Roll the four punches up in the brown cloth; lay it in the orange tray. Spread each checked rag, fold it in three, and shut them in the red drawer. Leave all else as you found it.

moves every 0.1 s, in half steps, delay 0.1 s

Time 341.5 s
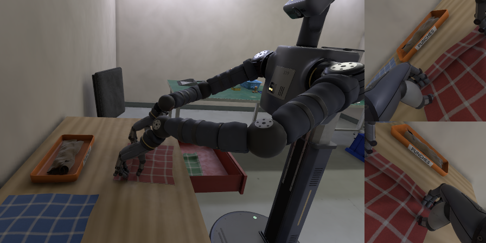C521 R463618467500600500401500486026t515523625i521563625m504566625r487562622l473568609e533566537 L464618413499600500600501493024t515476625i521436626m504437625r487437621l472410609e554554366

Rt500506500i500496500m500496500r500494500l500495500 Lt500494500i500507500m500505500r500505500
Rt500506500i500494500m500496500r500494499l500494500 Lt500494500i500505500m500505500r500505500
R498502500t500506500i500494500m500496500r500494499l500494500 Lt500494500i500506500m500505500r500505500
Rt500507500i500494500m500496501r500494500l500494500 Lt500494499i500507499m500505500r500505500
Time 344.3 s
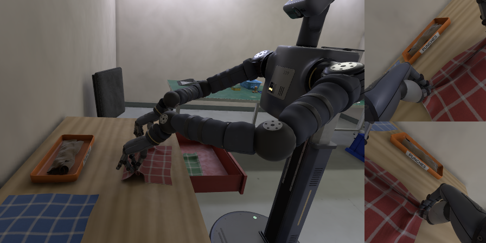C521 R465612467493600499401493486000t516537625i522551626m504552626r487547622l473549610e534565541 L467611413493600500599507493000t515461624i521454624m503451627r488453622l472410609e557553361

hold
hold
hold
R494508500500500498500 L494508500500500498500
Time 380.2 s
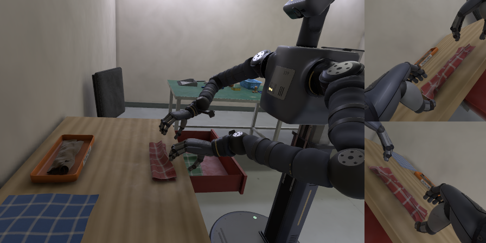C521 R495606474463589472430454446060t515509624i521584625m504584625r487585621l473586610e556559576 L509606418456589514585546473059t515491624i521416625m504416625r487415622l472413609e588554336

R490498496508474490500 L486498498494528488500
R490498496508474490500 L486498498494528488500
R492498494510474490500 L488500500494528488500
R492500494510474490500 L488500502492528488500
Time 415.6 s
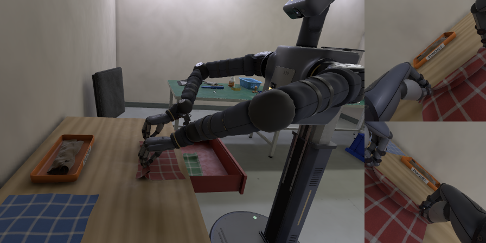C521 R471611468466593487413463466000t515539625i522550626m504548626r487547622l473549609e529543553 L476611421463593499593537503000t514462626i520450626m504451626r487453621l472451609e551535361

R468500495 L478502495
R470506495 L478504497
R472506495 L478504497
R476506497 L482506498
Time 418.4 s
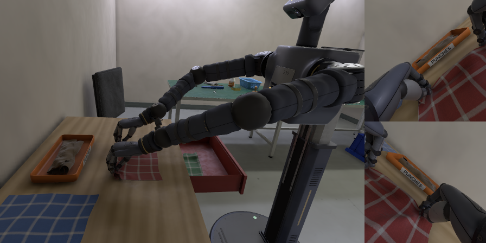C521 R441616463464592485414461467000t515539625i522550626m504548626r487547622l473549609e523546535 L449616416461592499592539503000t514462626i520450626m504451626r487453621l472451609e545540375

R490500498500500502500 L490500498500500502500
hold
R500500500 L500500500
hold
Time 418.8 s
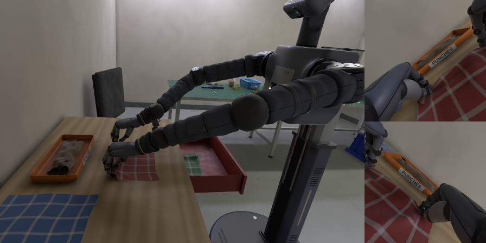C521 R438616462462591486415459467000t515539625i522550626m504548626r487547622l473549609e523547533 L446616416460591499591540504000t514462626i520450626m504451626r487453621l472451609e544542376

Rt502519493m501495497
Rt501510496i499499499m500503499r499507501l498506501 Lt502489496i501501499m500497499r499493501l498493501
Rt500492499i500513502m500513500r499519501l497518501 Lt501507499i501487502m500486501r499483502l498484502
Rt500479499i500524500m500523501r500526500l499526501 Lt501519499i500478501m500475501r500474501l500473500
Rt501477499i499525500m500524500r500519500l501522499 Lt501523499i500475500m501480500r500481500
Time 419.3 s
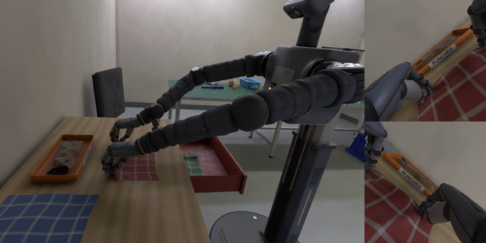C521 R438616462462591486415459467003t515537624i521554627m504556626r486558623l470560611e523547533 L446616416459591499591541504003t515463625i521446627m503443626r486442623l470440611e544542376

Rt500484500i499517498r502508499 Lt500517499r501491498
Rt500492500i500508498r501506499l502506499 Lt500513499i500491498m500494499r501493499l502494499
Rt500494500i500502499 Lt500510500
Rm500501500 Lt500509500r500496500
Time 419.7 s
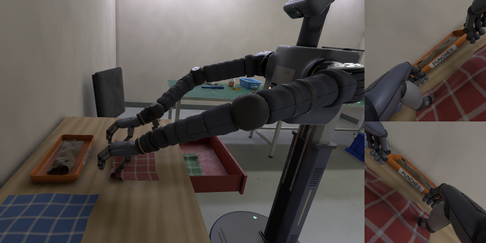C521 R438615462462591485415459467041t515520624i521576626m504576625r488574622l472578610e523547533 L446615416459591499591541504040t515480623i521424626m504426625r487426622l472422609e544541376

Rr500502500 Lt500509501
Rt500494501
R500502500 L502504500
hold
R500502500 L500504500t499507501
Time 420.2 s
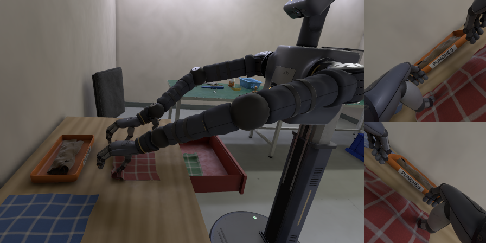C521 R438615462462591485415459467044t515517624i521576625m504576625r488577622l473579610e523547533 L446615416459591499591541504044t515483624i521423625m504424625r487423622l473421609e544541376

R500502500
R500500500 L500502500t499506501
R500496500 L502500500
R500490500500500498500 L502492500t500504501
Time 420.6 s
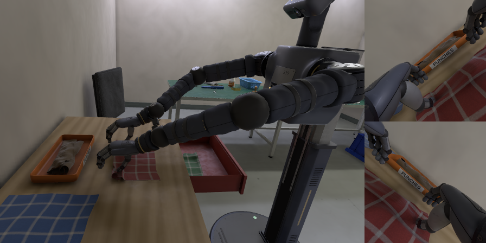C521 R438615462462591486415459467045t515516624i521576625m504576625r488577622l473579610e523547533 L446614416459591499591541504046t515485624i521423625m504424625r487423622l473421609e544541376

R502482502t500500501 L504484500500500498500
R504472502502500496500t500503500 L504474498500500496500t500499500
R506468502502500494500e492456508 L506468498500500494500t500495499
R510474500502500492500 L510476500500500490500t500494499
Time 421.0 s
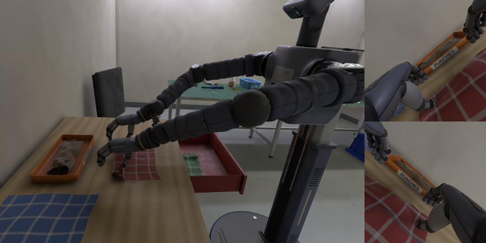C521 R438612463464592486414461467047t515514625i521576625m504576625r488577622l473579610e522543535 L446611416461592499592539504050t515489625i521423625m504424625r487423622l473421609e544538375

R514486502504500490500 L516488500500500488500e496464498
R526496505506500486500 L526496503500500486500
R538500509506502484500 L540498505500500482500
R552502509507504480500 L552502505501500480500
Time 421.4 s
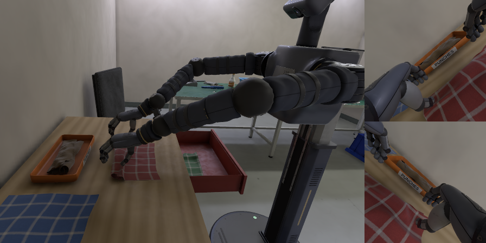C521 R442608463471595489411469466045t515517625i521576625m504576625r488577622l473579610e521535536 L450608416469595499595531504044t515483624i521423625m504424625r487423622l473421609e544531373

R558502510507504478500 L556502504501500478500
R558504508509502478500 L556504506501500478500e504466488
R554504507509502480500e498470504 L554504505501500478500
R546508507506502484500 L548508505500500482500
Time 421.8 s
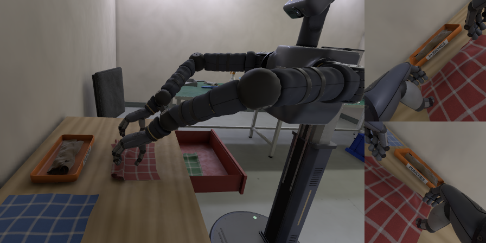C521 R454609465485599494407484467045t515517625i521576625m504576625r488577622l473579610e521529539 L462609417484599499599516504044t515483624i521423625m504424625r487423622l473421609e545524370

R538510507504500486500 L538510503500500486500
R534518505504500488500 L532518503500500488500
R528526503504500490500 L528526505500500488500
R520528503502500492500 L520528503
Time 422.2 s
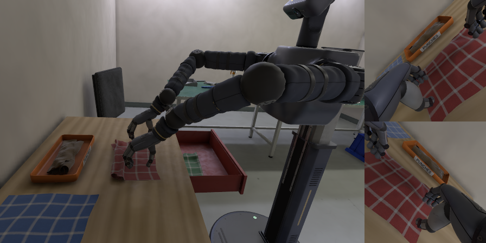C521 R464611467496600499406495467045t515517625i521576625m504576625r488577622l473579610e521526540 L472611418495600500600505504044t515483624i521423625m504424625r487423622l473421609e546522368

R510524502 L512524502500500496500
R504518500 L506518500
R502514500 L500514500
R500510500 L500510500
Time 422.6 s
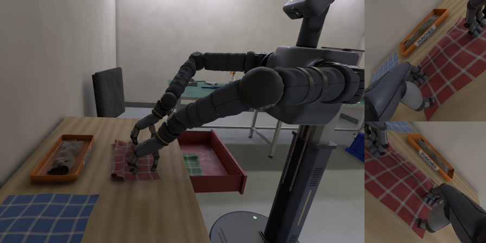C521 R466617468499600500405499467045t515517625i521576625m504576625r488577622l473579610e521529540 L475617418499600500600501504044t515483624i521423625m504424625r487423622l473421609e545525368

R500508500 L500508502
hold
Rt500501500
Lt501500500
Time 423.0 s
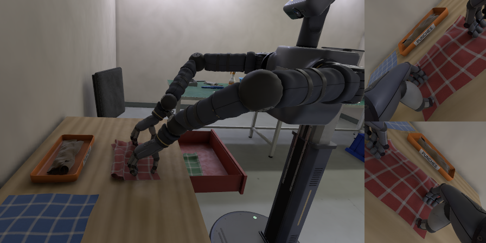C521 R467618468499600500405499467045t515517624i521576625m504576625r488577622l473579610e521530539 L475618418499600500600501504044t514483624i521423625m504424625r487423622l473421609e545526369

Rt500501500
R502504500 L502502500
R514504502e500494504 L512502500e502494500
R526504505 L524502503t502500501
R534502507 L532502505m501499500
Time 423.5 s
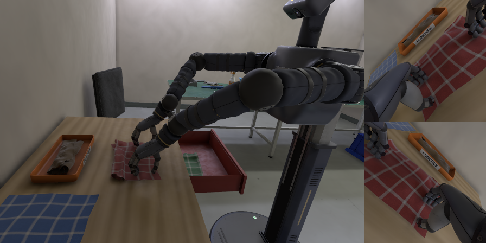C521 R468618468499600500405499467043t515519624i521576625m504576625r488577622l473579610e521529540 L477618419499600500600501504043t515482624i521423625m504424625r487423622l473421609e545525369

R538502507 L534502505t501501501
R536504507t501498500 L532504505t501503500
R534504505 L532504505t500503500
R534504505t501497500 L532504505m499500500
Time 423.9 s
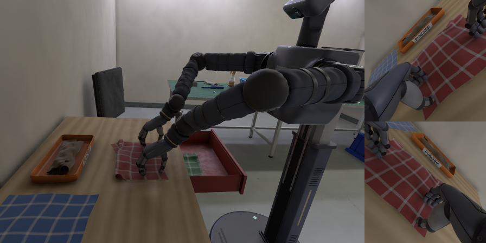C521 R475618469499600500405499467042t515519624i521576625m504576625r488577622l473579610e522530544 L483618420499600500600501504042t516481625i521423625m505423625r487423622l473421609e547525366

R534502505 L532504505t500503500
R534502507t500496501 L532504505t500503500e504496492
R534502507t500496501e504498510 L532504505t500504500
R534502505 L534502505
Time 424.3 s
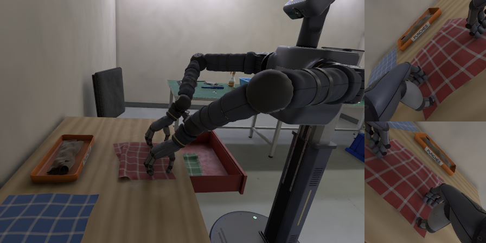C521 R483618470499600500405499467043t515518624i521576625m504576625r488577622l473579610e524531547 L490618421499600500600501504043t516482624i521423625m504423625r487423622l473421609e548525363

R534504505 L534504503t499503501
R534504507 L532502503
R534504507 L532502505
R534504507 L532504507t500502500
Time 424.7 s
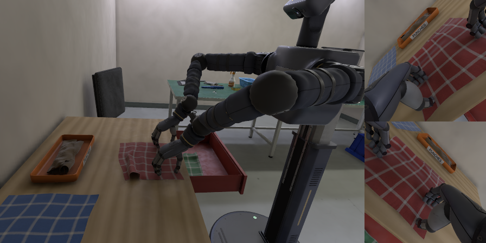C521 R489618471499600500405499467045t515517625i521576625m504576625r488577622l473579610e525531550 L496618422499600500600501504045t515483625i521423625m504423625r487423622l473421609e549525361

R532504505 L530504505
R522504503 L520504503
hold
Rt501499500
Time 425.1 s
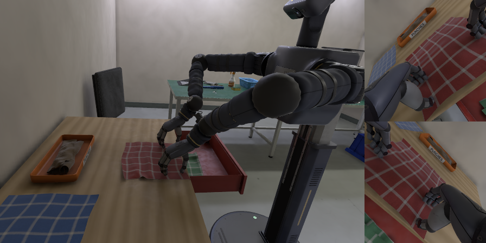C521 R496618472499600500405499467045t515517625i521576625m504576625r488577622l473579610e526532552 L502618423499600500600501504045t515483625i521423625m504423625r487423622l473421609e551526360

Lt501501500
hold
R500502500 L500502500
R498496500 L498496500
R496490500 L496490498
R492486500 L492486498
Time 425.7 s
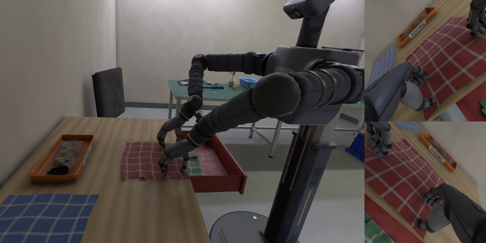C521 R496617472499600500405499467045t516516625i521576625m504576625r488577622l473579610e526532552 L502618423500600500600500504045t515484625i521423625m504423625r487423622l473421609e551526360

R488484498t499501500e496484496 L488484498t500499500e500482504
R478484495e494480492 L478484497
R464486495500502500500 L464486495
R446488493500504500500 L446486491
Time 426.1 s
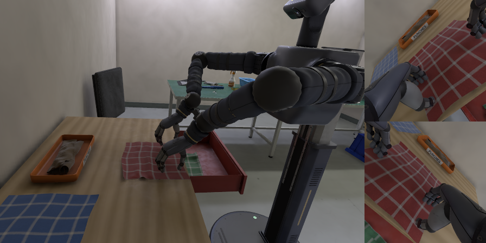C521 R493614472499600500405499467045t515517625i521576625m504576625r488577622l473579610e525529551 L499615422499600500600501504045t515484625i521423625m504423625r487423622l473421609e550523360

R430488488500504500500 L434488486
R424490488500504500500 L430492486e485492524
R426494488500504500500 L428496486500498500500
R424502488500504500500e485498458 L424502486
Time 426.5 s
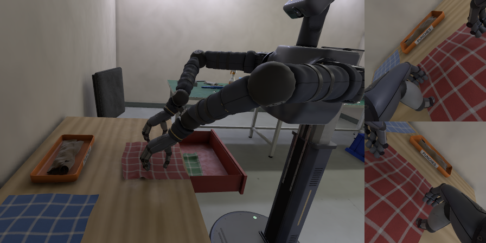C521 R477612469500600500404499470044t515517625i521576625m504576625r488577622l473579610e523527546 L484612419500600500600500504045t515483625i521423625m504423625r487423622l473421609e548521363

R422508488500504500500e485502454 L424508486
R426510488500504502500 L430510486
R440512490500504502500 L442512488
R462512493 L464510493e494530514
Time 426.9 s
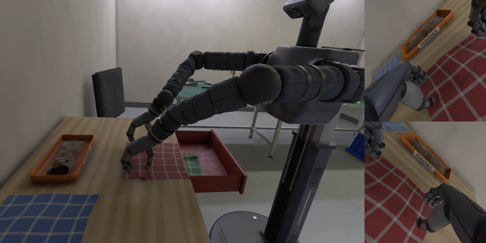C521 R461614467500600500404500473044t515517625i521576625m504576625r488577622l473579610e520528537 L468614416500600500600500505045t515483625i521423625m504423625r487423622l473421609e545523370

R482512498 L484512498e500526504
R494512500 L492510496500498502500e498520504
R496510500 L496510498
R498512500 L498512500
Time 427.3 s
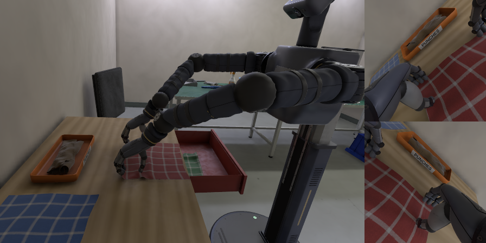C521 R457617466499600500403499474044t515517625i521576625m504576625r488577622l473579610e520530533 L464616415499600500600501506045t515483625i521423625m504423625r487423622l473421609e544528372

R500512500 L498512502
hold
hold
hold
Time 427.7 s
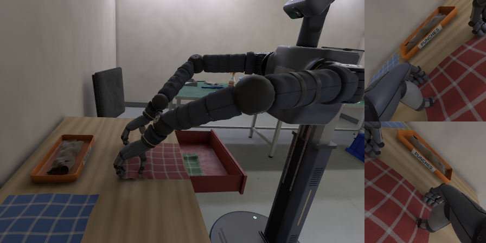C521 R457618466499600500403499474044t515517625i521576625m504576625r488577622l473579610e520532532 L464618416499600500600501506045t515483625i521423625m504423625r487423622l473421609e544530373

R498504500 L498502500m501501500
R488502498 L490502498t500499500
R476502497 L478502495
R470504495t501501500 L472502495
R470504497 L472502495m500499500
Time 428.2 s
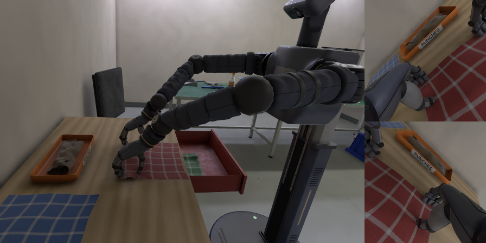C521 R454618466499600500404499474045t515517625i521576625m504576625r488577622l473579610e519532531 L462618415499600500600501506044t515483625i521423625m504424625r487423622l473421609e543531374

R472502495e497502476 L472502493t499499500
R472502495t500502499e499502478 L472502493
R470502497e497510476 L470502495m499499500
R470502497e499510476 L472502495
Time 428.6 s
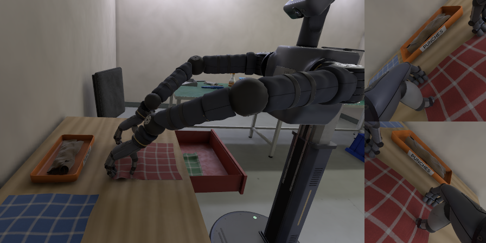C521 R449618465499600500403499474045t515517625i521576625m504576625r488577622l473579610e519533526 L457618414499600500600501506044t515483625i521423625m505424625r487423622l473421609e542533378

R470502495 L472502495e497522520
R474502495t500499500m500501500 L474502493e498528518
R484502498i501500500 L484502496e500516512
Lt501500499
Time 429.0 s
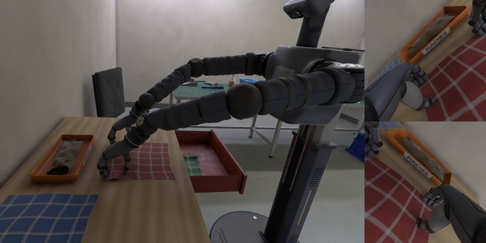C521 R442618464499600500403499474043t515518624i521576625m504576625r488577622l473579610e519535521 L450618413499600500600501506044t514483625i521424625m504424625r487423622l473421609e541537383

Rt500500501
R498502500i500501501
Li501500500m501500500
Lt500500501
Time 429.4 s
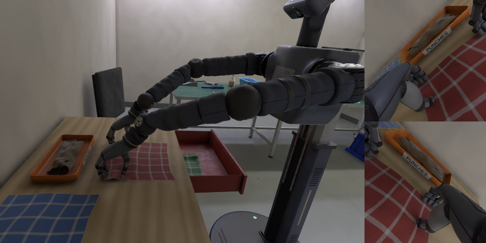C521 R441618464499600500403499474044t515517624i521576625m504576625r488577622l473579610e519536520 L449618413499600500600501506044t515483624i521424625m504424625r487423622l473421609e541538383

R500502500i500501500 Lm501500501
R502494500 L500494502
R502488500 L502486500
R504484502 L504482500i499500500
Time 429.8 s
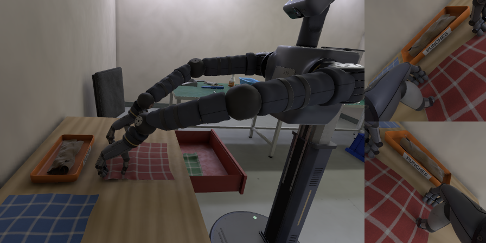C521 R441617464499600500403499474044t515517625i521577626m504577625r488577622l473579610e519535520 L449617413499600500600501506044t515483625i522424625m505424626r487423622l473421609e541537383

R510484502i500499500 L510484500m499500499
R518488504 L518488502
R526492505 L524492503
R536494509 L536496501
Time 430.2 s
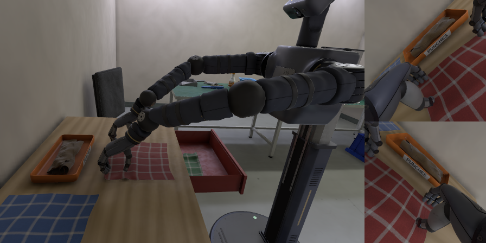C521 R443615464499600500403499474044t515518625i521576626m504577625r488577622l473579610e518533523 L451615413499600500600501506044t515483625i521424625m504424625r487423622l473421609e542534379

R544496509 L542496501
R530496509e501484522 L530496501
hold
L500502500
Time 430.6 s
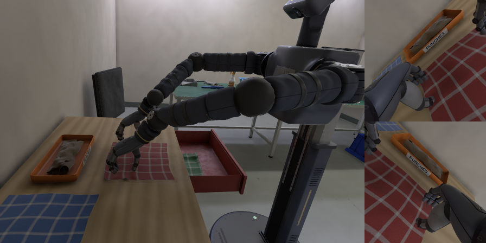C521 R451613466499600500403499474044t515518625i521576626m504577625r488577622l473579610e519529530 L459613413499600500600501506044t515483625i521424625m504424625r487423622l473421609e544531373

R500504498
hold
hold
R502498500
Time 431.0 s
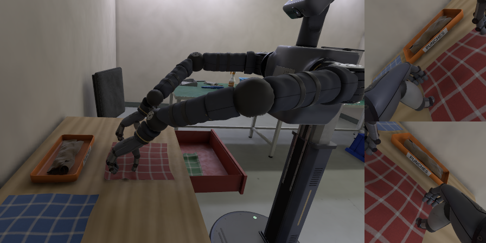C521 R451614466499600500403499474044t515518625i521576626m504577625r488577622l473579610e519529530 L459614413499600500600501506044t515483625i521424625m504424625r487423622l473421609e544531373

R502500500
hold
hold
R504504500t500505500i500495500m500495500r500495500l499497500 L504504500t500495500i500505500m500504500r500505500l500504500
R506508502 L506508500e500498500
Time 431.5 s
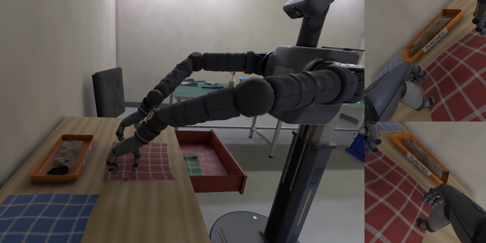C521 R451614466499600500403499474044t515518625i521576626m504577625r488577622l473579610e519529530 L459614413499600500600501506044t515483625i521424625m504424625r487423622l473421609e544531373

R506510502t500501499i500498499m500499500l500496500 L506510500m500504500l500504500e498500502
R504510500t500505499i500496499m500499500 L504510502t500495499m500501500e500502502
R504510500t500501500i500499500m500499500 L504510502t500499500m500501500
R502510500 L504510500
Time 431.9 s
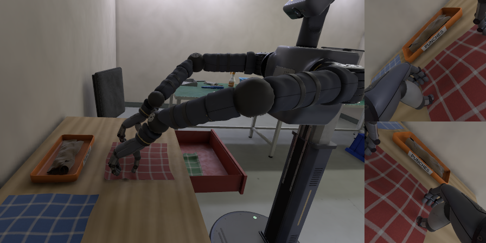C521 R452616466499600500403499474036t515521624i521572625m504574625r488572622l473575610e519530530 L460616413499600500600501506034t515477624i521429625m504428625r487428622l473425609e544531373

R502510500i500501500 L502510500
R502508500 L500510500t500501500
R500506500
hold
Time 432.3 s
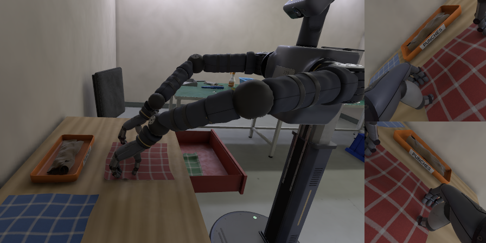C521 R453618466499600500403499474034t515522624i521571625m504572625r488572622l473574610e519531530 L460618413499600500600501506033t515477625i521429625m504428625r487428622l473426609e544533373

hold
L500502500
Rt500505500i500497500m500496500r500496500l500497500 Lt500496500i500504500m500504500r500504500l500504500
Ri500496500m500495500r500495500 Lt500495500r500505500
Rt500505500r500495500l500497500 Li500504500m500504500r500505500l500505500
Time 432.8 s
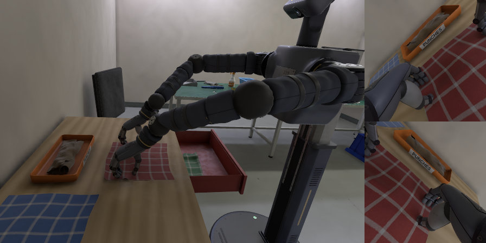C521 R453618466499600500403499474031t515524625i521570625m504570625r488570622l473573610e519531530 L460618414499600500600501506030t515476624i521430625m504430625r487430622l473428609e544533373

Rt500505500i500496500m500495500r500495500l500496500 Lt500495500i500505500m500504500r500505500l500505500
Rt500505500i500496500m500495500r500495500l500495500 Lt500496500m500504500r500505500l500505500
Rt500505500i500496500m500495500r500495500l500495500 Lt500496500i500505500m500504500r500505500l500505500
Rt500505500i500496500m500495500r500495500l500494499 Lt500496500i500505500m500504500r500505500l500505500
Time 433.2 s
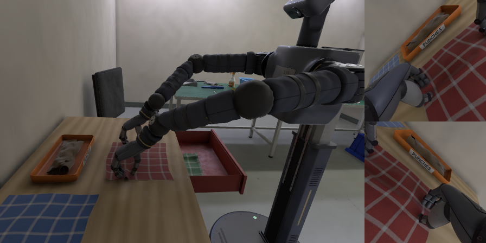C521 R453618466499600500403499474020t515529625i521565625m504564625r488564622l473568610e519531530 L460618413499600500600501506020t515471624i521436625m504435625r487437622l473434609e544533373

Rt500505500i500496500m500495500r500495500l500494499 Lt500496500i500505500m500504500r500505500l500505500
Rt500506500i500496500m500495500r500495500l500495500 Lt500495500i500505500m500504500r500505500l500505500
Rt500506499i500496500m500495500r500495500l500496500 Lt500495500i500505500m500504500r500505500l500505500
Rt500506499i500496500m500495500r500495500l500496500 Lt500495500i500505500m500504500r500505500l500505500
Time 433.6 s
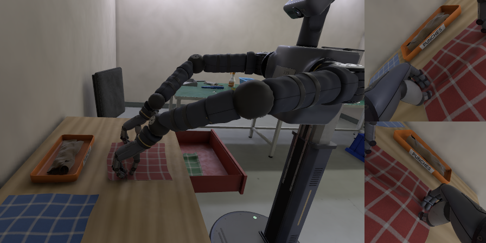C521 R453618466499600500403499474010t515534625i521560625m504558625r488558622l473561609e519531530 L460618413499600500600501506011t515467625i521442625m504440625r487443622l472440609e544533373

Rt500506500i500495500m500495500r500495500l500495500 Lt500494500i500505500m500504500r500506500l500505500
R500502500i500495500m500495500r500495500l500495500 Lt500494500i500506500m500505501r500506500l500505500
Rt500505500i500495500m500494500r500495500l500495500 Lt500493499i500506499m500505500r500506500l500506500
Rt500508499i500494499m500494499r500495500l500495500 Lt500492499i500507499m500505500l500506500
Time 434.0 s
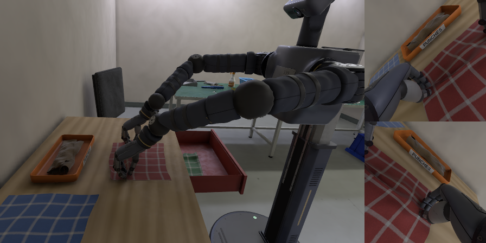C521 R453618466499600500403499474001t515538625i521556626m504553626r488551622l473556609e519531530 L460618413499600500600501506002t515463625i521446626m504445626r487449622l472446609e544533373

Rt500506499i500493499m500494499l500495500 Li500503499m500506499
Rt500503499l500495500 Lt500496499m500506500
Ri499493499l500497500 Lt501494498i500504499m500502499
Rt500510497i499495498 Lt501488496i499508498m501503498r500501500
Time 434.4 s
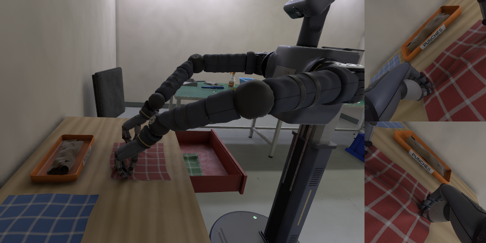C521 R453617466499600500403499474000t515538626i522552626m504550627r488547622l473550609e519531530 L460618413499600500600501506000t515462626i521447626m503449627r487452622l472451609e544533373

Rt501516495i499494497m501496497 Lt502482494i499511496m501503497
Rt502521493i499492497m501494497 Lt502481493m501505497
Rt502521493 Li499511496
hold
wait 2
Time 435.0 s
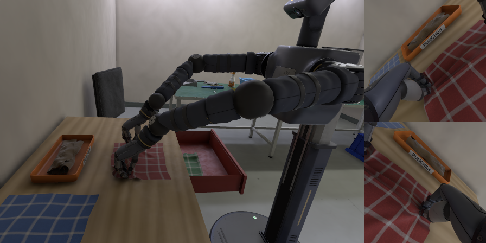C521 R453617466499600500403499474000t515539626i522550626m504549626r488547622l473549609e519531530 L460618413499600500600501506000t515460625i521447626m504449626r487453622l472451609e544533373

Rt501521493
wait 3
Ri499491497
hold
Rt502520493
Rm500493496
hold
